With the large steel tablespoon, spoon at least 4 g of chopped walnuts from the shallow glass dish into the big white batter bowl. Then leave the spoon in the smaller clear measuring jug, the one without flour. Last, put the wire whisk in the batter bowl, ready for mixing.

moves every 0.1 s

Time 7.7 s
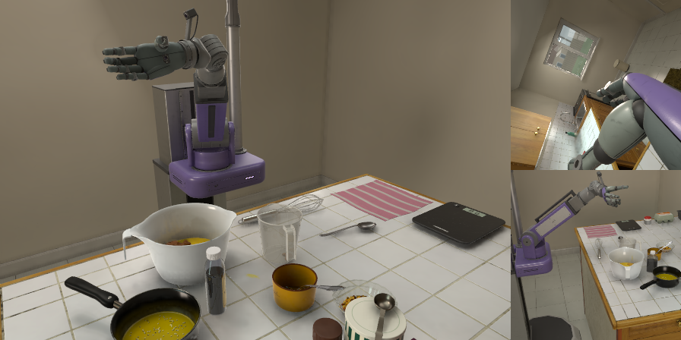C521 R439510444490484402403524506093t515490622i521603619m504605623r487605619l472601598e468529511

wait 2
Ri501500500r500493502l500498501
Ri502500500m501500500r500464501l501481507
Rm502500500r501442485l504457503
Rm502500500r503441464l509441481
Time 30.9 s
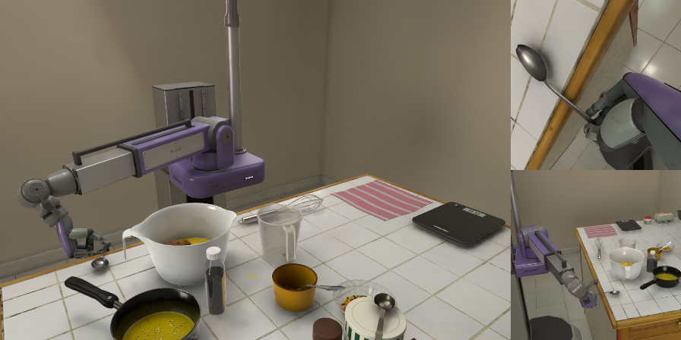C521 R394640470592533523479589459004t515537622i524560622m506552623r492531578l482532570e369599492

Ri500496499
Ri500496499
Ri500496499
hold
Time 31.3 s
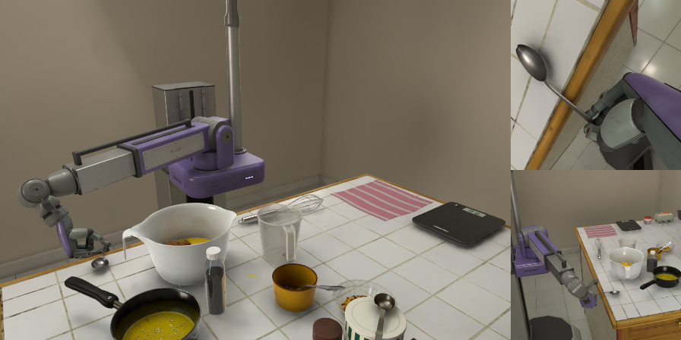C521 R394640470592533523479589459002t515537622i524555621m506552623r492531578l482532570e369599492

Ri500497499
Rt501510496i499498499m499494497r500500498l501500500
Rt502519492i498494498m499490495r500499496l501499497
Rt504526487i497490496m499486492l502499496
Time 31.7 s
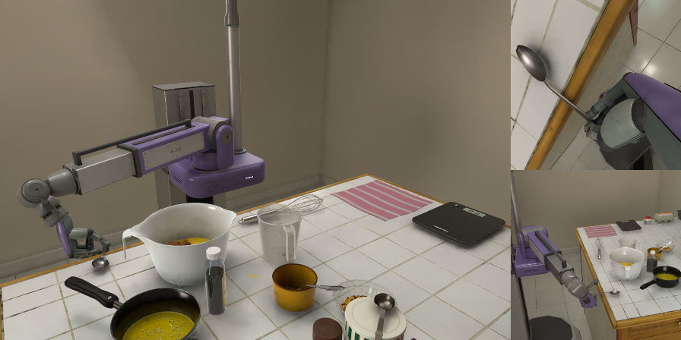C521 R394640470592533523479589459000t515539621i523553621m506551623r492531577l482532569e369599492

Ri498489496r500499496l502499496
Rt503524488r500499496l502500496
Rr500499496l501499496
Rr500499496l501499496
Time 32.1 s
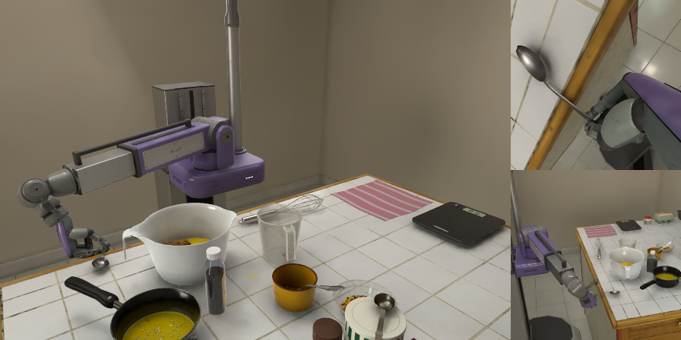C521 R394640470592533523479589459000t515540621i523552620m504550622r492530572l484531563e369599492

Rr500499496l500499496
R501499500r500499496
R501496500r500499496l500501498
R501491500r500499496
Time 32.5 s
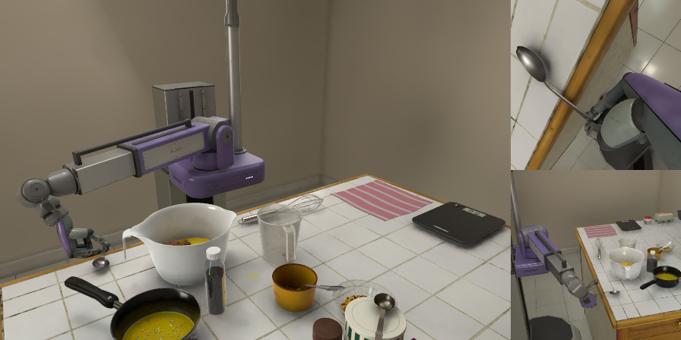C521 R394640470592533523479589459000t515540621i524552620m504550622r492528568l483530559e369598492

R500484500
R500479500m500488493r500500497l500501499
R501476501
R501476501
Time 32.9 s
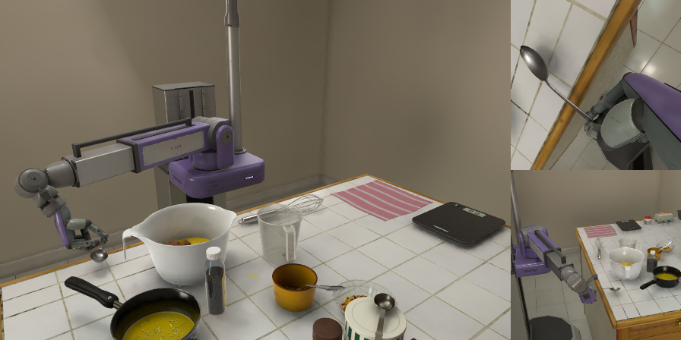C521 R394632470591533523478589459000t516540621i524552620m507550622r492528565l483531557e369592492

R501482500t502524488m498489494r500501498
R500488500500500499500
R501494500
hold
